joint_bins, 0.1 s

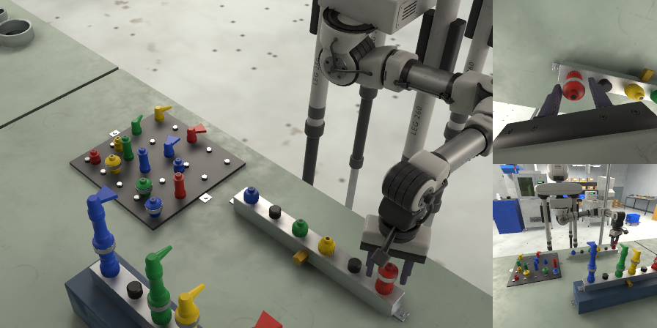R joints -96 97 84 100 82 95 150, 593 369 77, 0 1 -100, 44 -90 -1, 51. Torso joints 593. Base. Camera 1262 646 966, -54 -51 -67, -69 73 0

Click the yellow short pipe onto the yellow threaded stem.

128 129 126 127 126 130 128 118 128 128 128 128
